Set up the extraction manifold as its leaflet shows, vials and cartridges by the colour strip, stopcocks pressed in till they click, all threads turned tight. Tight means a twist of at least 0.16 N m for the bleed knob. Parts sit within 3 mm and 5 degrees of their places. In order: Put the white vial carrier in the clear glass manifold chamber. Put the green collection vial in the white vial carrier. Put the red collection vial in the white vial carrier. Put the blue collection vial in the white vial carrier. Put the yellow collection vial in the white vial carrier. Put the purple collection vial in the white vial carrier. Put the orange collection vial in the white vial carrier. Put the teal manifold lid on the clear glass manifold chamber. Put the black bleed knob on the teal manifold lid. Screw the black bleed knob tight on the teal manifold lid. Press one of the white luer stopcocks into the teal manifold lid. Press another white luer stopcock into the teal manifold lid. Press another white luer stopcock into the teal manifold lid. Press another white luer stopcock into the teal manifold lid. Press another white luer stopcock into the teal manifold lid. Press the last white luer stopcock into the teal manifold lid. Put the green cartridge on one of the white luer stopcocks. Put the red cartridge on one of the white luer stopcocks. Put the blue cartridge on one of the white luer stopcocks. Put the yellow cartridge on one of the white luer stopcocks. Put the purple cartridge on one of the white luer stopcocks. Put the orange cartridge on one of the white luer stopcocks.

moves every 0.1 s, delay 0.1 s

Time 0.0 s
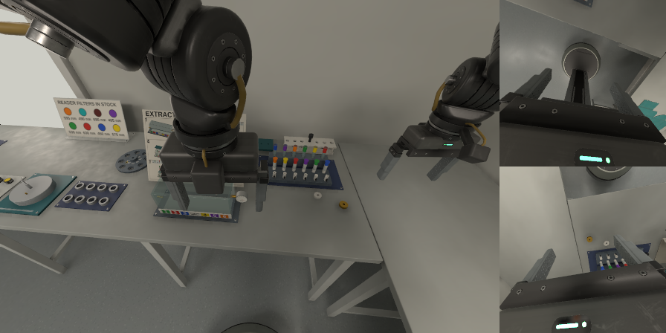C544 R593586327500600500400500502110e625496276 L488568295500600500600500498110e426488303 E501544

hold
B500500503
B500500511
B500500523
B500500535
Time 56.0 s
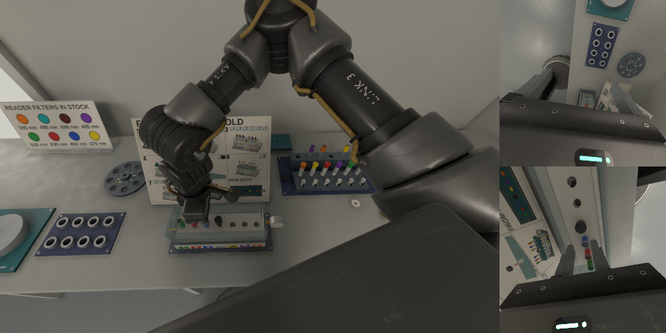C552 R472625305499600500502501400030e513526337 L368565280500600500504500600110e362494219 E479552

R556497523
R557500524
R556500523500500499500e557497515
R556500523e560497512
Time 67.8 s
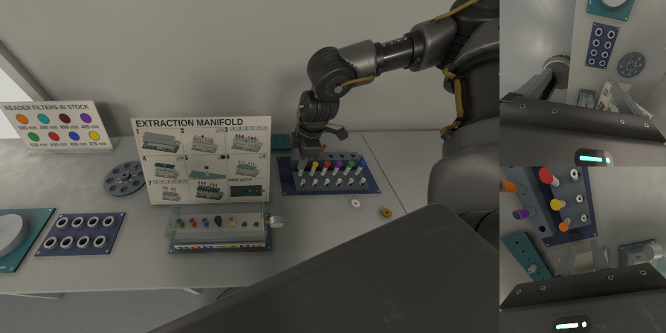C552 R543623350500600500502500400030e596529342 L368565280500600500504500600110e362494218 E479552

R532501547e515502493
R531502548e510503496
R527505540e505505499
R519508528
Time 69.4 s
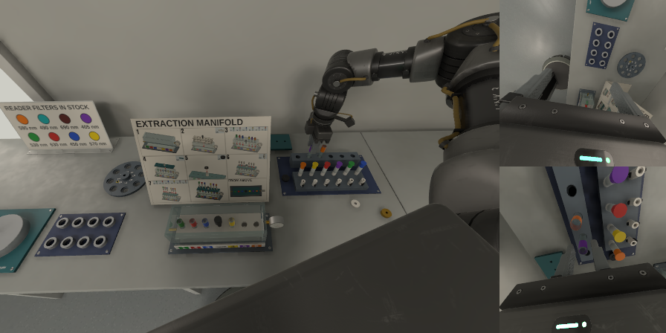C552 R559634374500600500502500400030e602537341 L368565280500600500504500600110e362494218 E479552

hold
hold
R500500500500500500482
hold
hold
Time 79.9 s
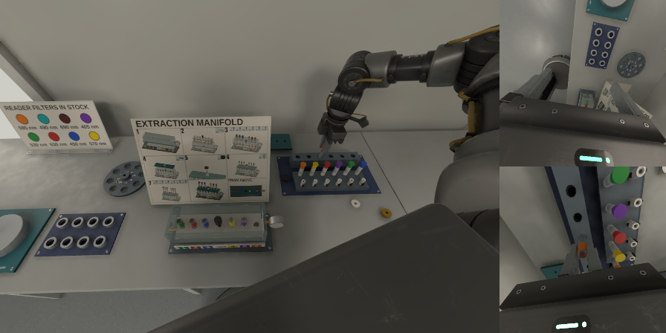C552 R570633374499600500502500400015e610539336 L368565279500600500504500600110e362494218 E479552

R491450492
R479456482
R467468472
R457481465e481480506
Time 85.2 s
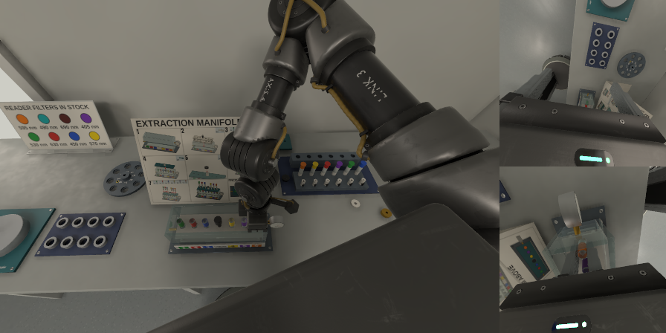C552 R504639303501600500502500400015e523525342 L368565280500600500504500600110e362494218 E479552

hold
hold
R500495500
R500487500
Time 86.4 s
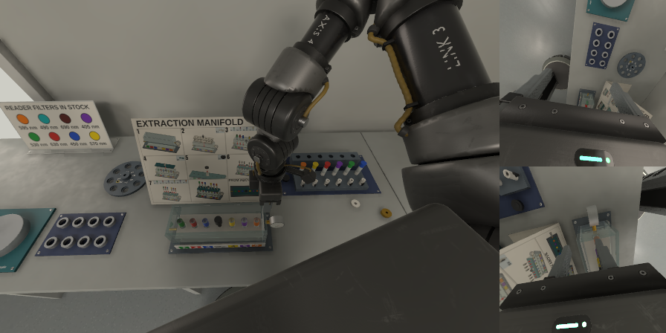C552 R513619314501600500502500400045e547506341 L368565280500600500504500600110e362494219 E479552

R538500549e577531509
R538500548e568527501
R538500548e561526496
R537500548
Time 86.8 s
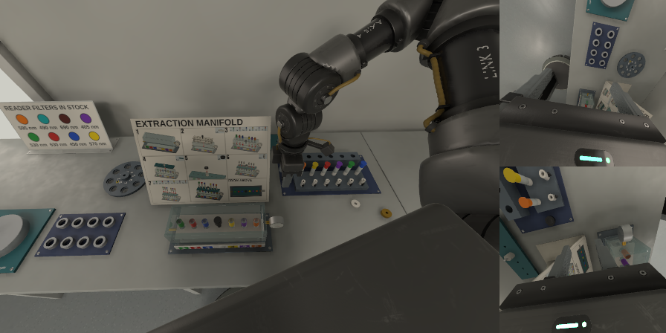C552 R528619333500600499502499400045e578518344 L368565279500600500504500600110e362494218 E479552

R538501548
R537501548
R537500548
R537499549
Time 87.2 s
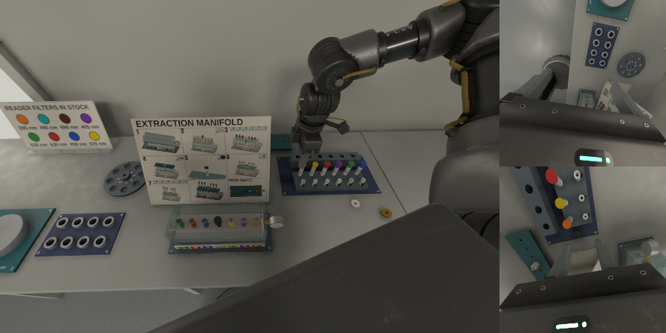C552 R542619351500600499502499400045e596524341 L368565280500600500504500600110e362494218 E479552

R529500551e507502497
R515500554e490500505
R493500552e469499514
R469500545e455500519
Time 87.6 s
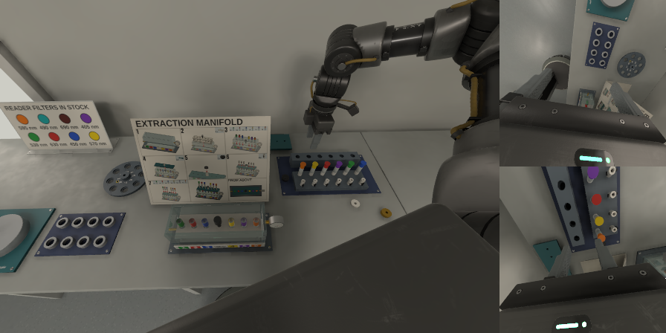C552 R554619371500600499502499400045e599526340 L368565280500600500504500600110e361494218 E479552

R452500538501500500500e443501521
R445499534
R446499531
R446500531
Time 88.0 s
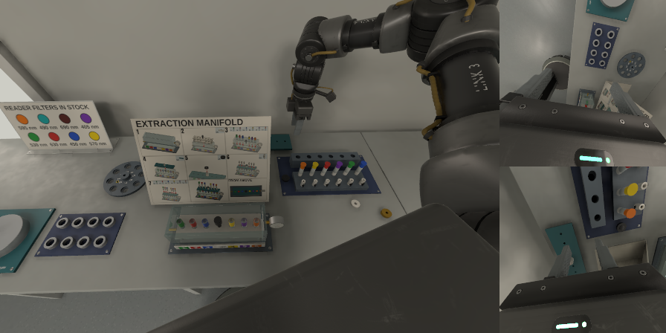C552 R540619387500600499502499400045e580526347 L368565280500600500504500600110e362494218 E479552

R447505531
R450513530
R460527524
R474543515
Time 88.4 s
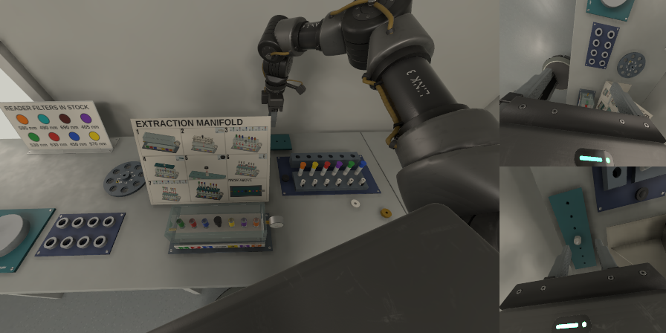C552 R519621399500600499502499400045e553532351 L368565280500600500504500600110e362494218 E479552

R489548507e478544502
R498541503e490537502
R501526501e496524501
hold
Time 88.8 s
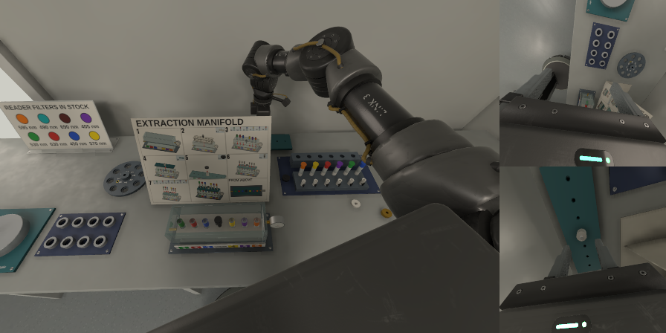C552 R513637403500600499502499400045e541548351 L368565280500600500504500600110e362494218 E479552

hold
hold
hold
hold
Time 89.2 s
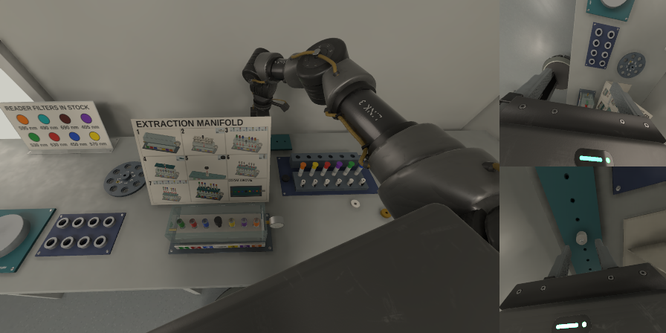C552 R513641404500600500502500400045e541551352 L368565280500600500504500600110e362494218 E479552

hold
R501501501
R502501502
hold
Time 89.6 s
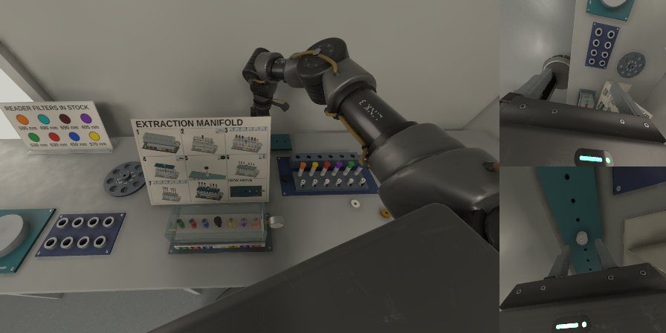C552 R513641404500600500502500400045e541551351 L368565280500600500504500600110e362494218 E479552

hold
hold
R501506501
R501512501
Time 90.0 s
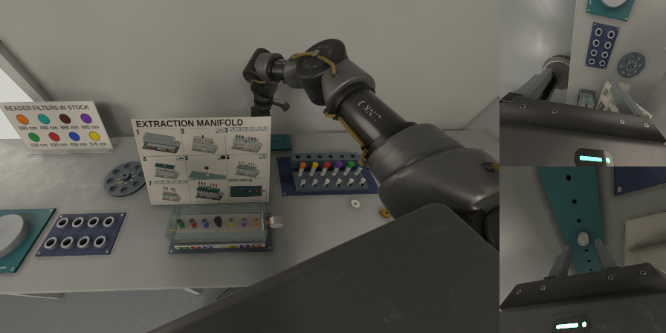C552 R513641404500600500502500400045e540551351 L368565280500600500504500600110e362494218 E479552

R500520501
R500524500
R500524500
R500519500
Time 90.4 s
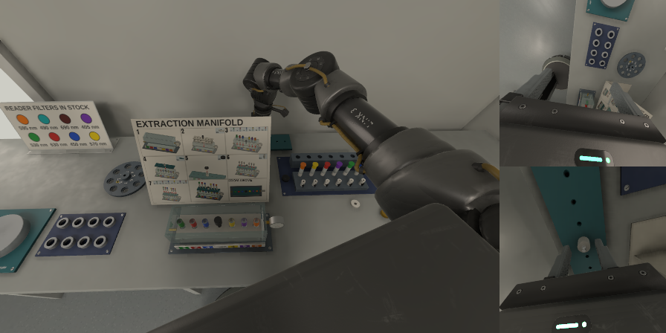C552 R513649404500600500502500400045e538557351 L368565280500600500504500600110e362494218 E479552

R500511500
hold
hold
R500499500500500500460
R500499501500500500460
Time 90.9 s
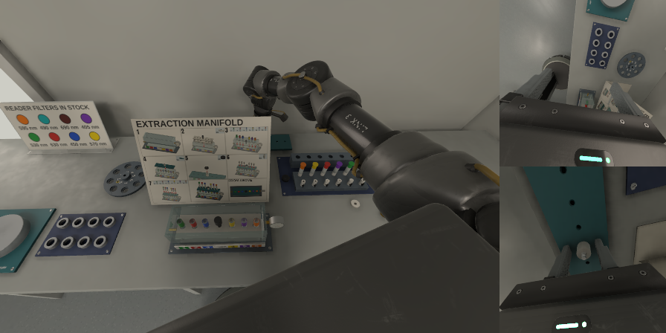C552 R513653404500600500502500400045e537561350 L368565280500600500504500600110e362494218 E479552

R500500501500500500460
R500500500500500500461
hold
hold
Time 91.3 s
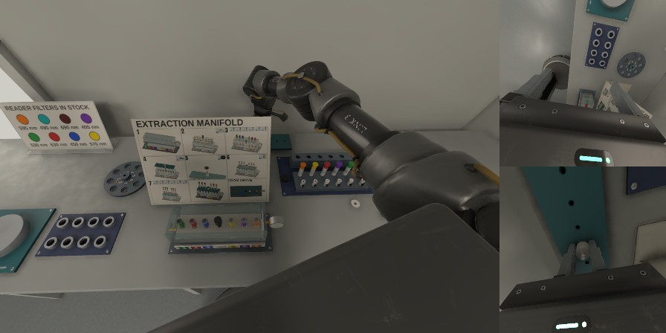C552 R513653405500600500502500400023e536561350 L368565280500600500504500600110e362494218 E479552

R500498500
R500490500
R500479500
R500463500
R500450499
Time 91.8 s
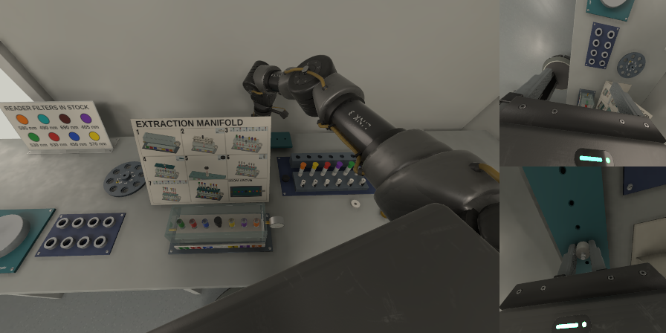C552 R513650404500600500502500400023e538558350 L368565279500600500504500600110e362494218 E479552

R500441499
R501439499
R501439500
R500439500e500460494
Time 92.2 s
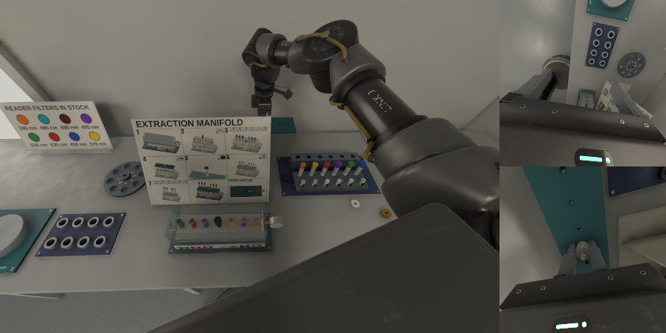C552 R513626405500600500502500400023e542544351 L368565280500600500504500600110e362494218 E479552

R499440500e495460491
R499440499e491462489
R500439499e487462486
R500440498e488461484
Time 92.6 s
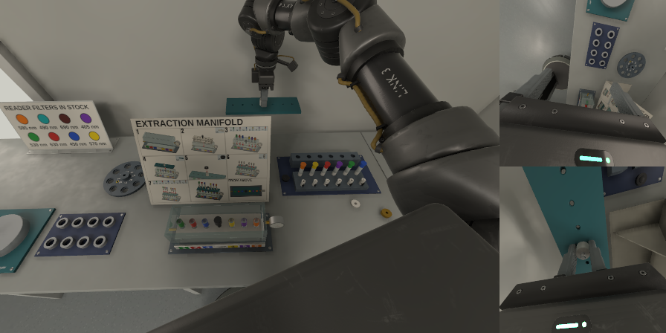C552 R513602404500600500502500400023e540528348 L368565280500600500504500600110e362494218 E479552

R498443489e497459483
R495450477e511457483
R493466461e530460487
R491481449e541465488
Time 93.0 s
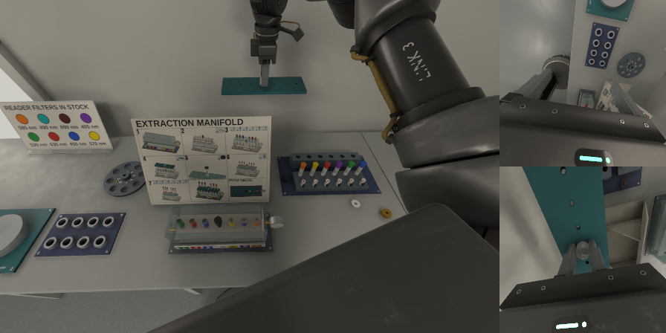C552 R512581399500600500502500400023e539511342 L368565279500600500504500600110e362494218 E479552

R489492442e543472489
R488496441e535480491
R487498440e528487493
R486498440e520487491
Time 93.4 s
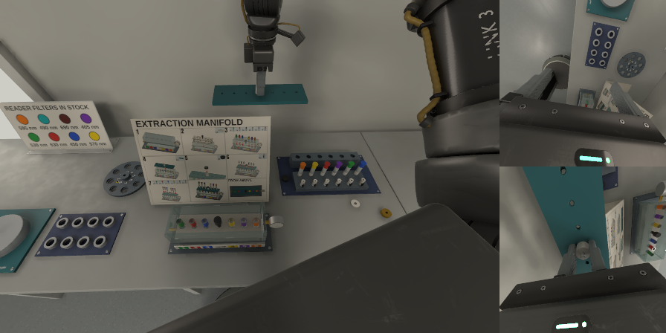C552 R507578377500600501502501400023e554500338 L368565280500600500504500600110e361494218 E479552

R487500440e513486490
R488504441e508490492
R488515443e504499499
R489526448e498508506
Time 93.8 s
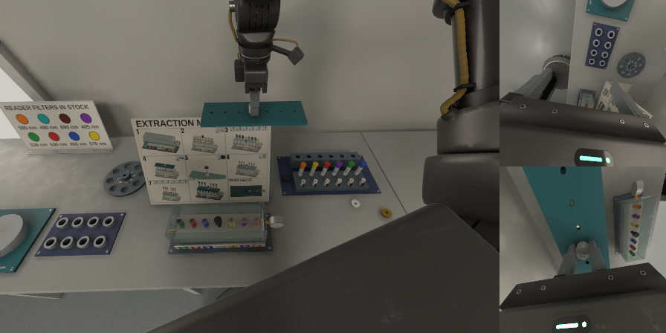C552 R503579354500600501502501400023e560495334 L368565280500600500504500600110e362494218 E479552

R490537455e492515511
R490544460e487524517
R491547462
R492546463
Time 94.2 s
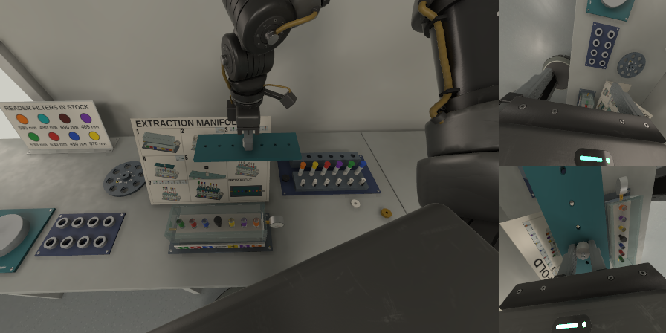C552 R499594337500600500502500400023e557500338 L368565280500600500504500600110e362494218 E479552

R493546463
R493544464
R494536471
R496525480
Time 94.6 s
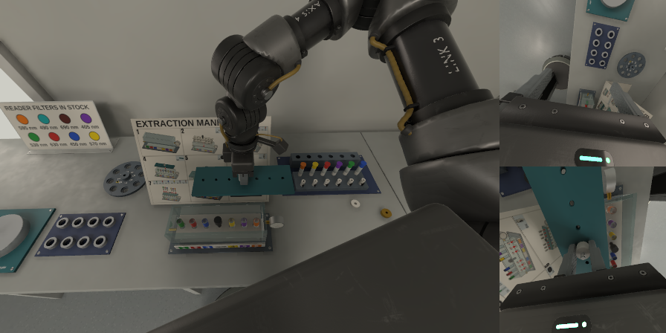C552 R496612323500600500502500400023e547512344 L368565280500600500504500600110e362494218 E479552

R498512489
hold
R500499499
hold
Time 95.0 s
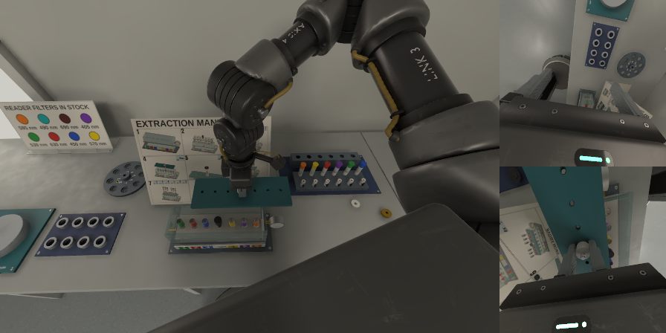C552 R495617319500600500502500400023e541517345 L368565280500600500504500600110e362494218 E479552

hold
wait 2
R494499494
R486499486e480497494
R473499475e464497489
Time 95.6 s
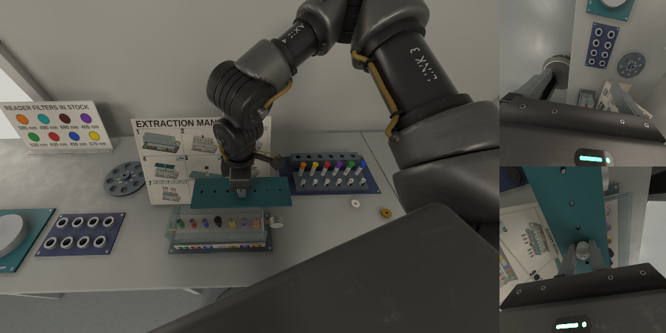C552 R494617318500600500502500400023e540517345 L368565280500600500504500600110e362494218 E479552

R464499468e454498484
R465501469e456501484
R473504474e464503486
R485509485500500501500
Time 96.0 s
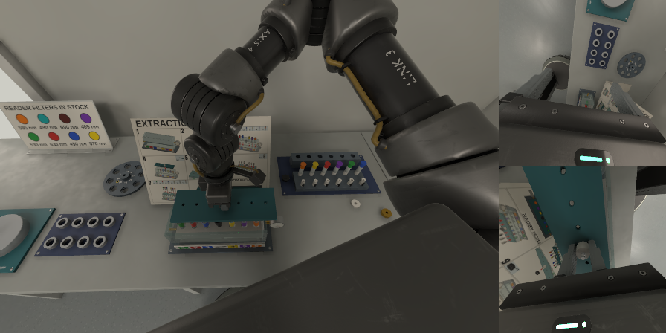C552 R482617308501600500502500400023e525516340 L368565280500600500504500600110e362494218 E479552

R494514493
R499513499
R500509500
R500505500
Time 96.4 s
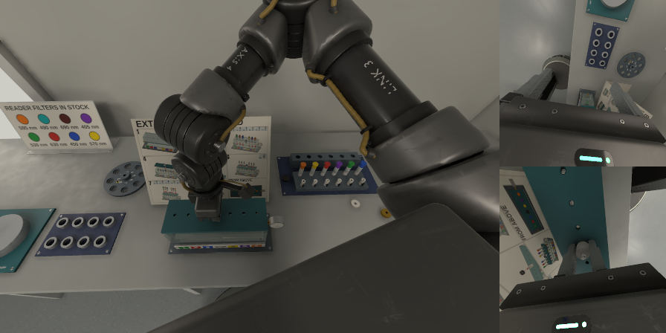C552 R478622303500600500502500400023e517521338 L368565280500600500504500600110e362494218 E479552

R500504499
R500504499
R501504500
hold
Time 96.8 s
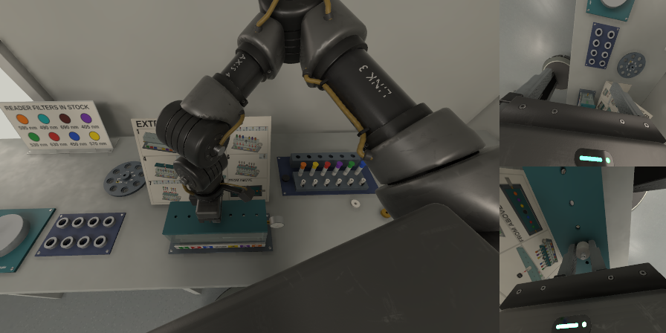C552 R478624304500600500502500400023e517523338 L368565280500600500504500600110e362494218 E479552

hold
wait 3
R499499500
hold
hold
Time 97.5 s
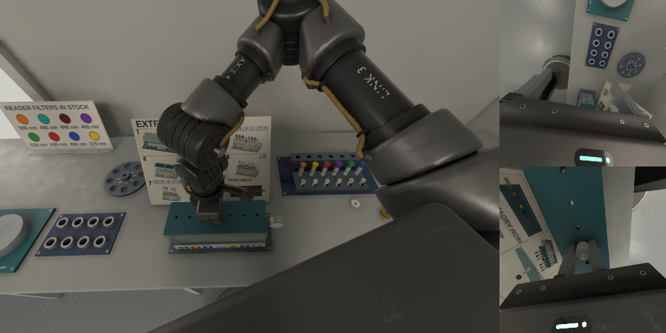C552 R478625304500600500502500400023e517523339 L368565280500600500504500600110e362494218 E479552

hold
R500500500500500500517
hold
hold
hold
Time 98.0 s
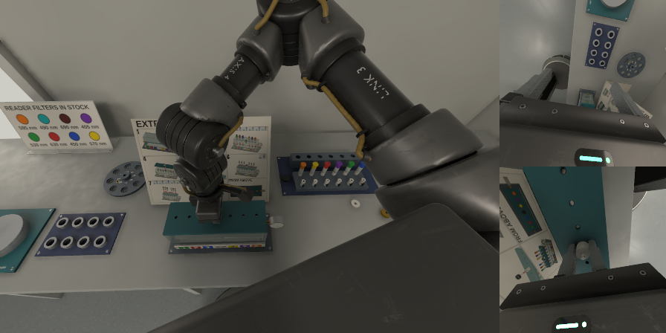C552 R478625304500600500502500400027e516523339 L368565280500600500504500600110e362494218 E479552

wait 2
R500499500
R500494500
R500488500
R501478500
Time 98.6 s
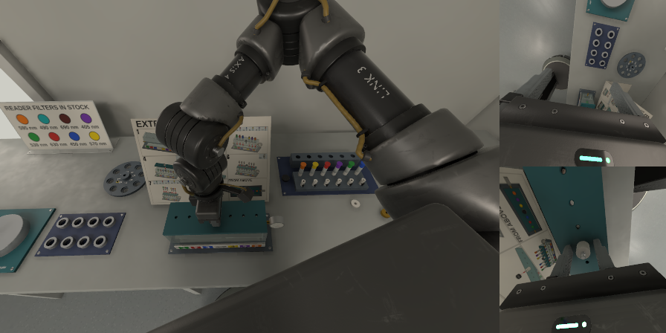C552 R478624304500600500502500400040e517523338 L368565280500600500504500600110e362494218 E479552

R501470499
R501468500
R501473500e509476493
R500484500
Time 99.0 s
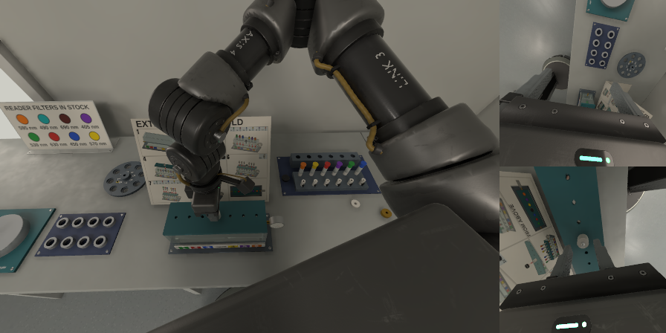C552 R478614304500600500502500400040e520515337 L368565280500600500504500600110e362494218 E479552

hold
hold
R500500500
hold
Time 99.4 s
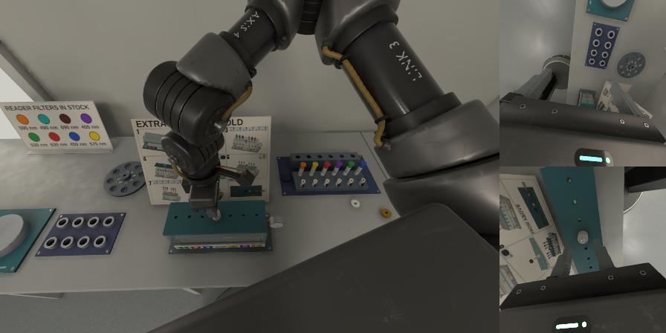C552 R478610304500600500502500400040e522511336 L368565280500600500504500600110e362494218 E479552

B496500500
B484500500
B468500501
B455500501
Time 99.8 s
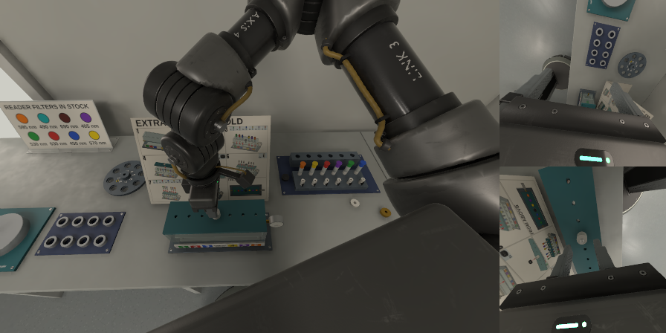C552 R478610303500600500502500400040e522511333 L368565279500600499504501600110e363494216 E479552

B449500502
B449500502
B455500502
B468500501
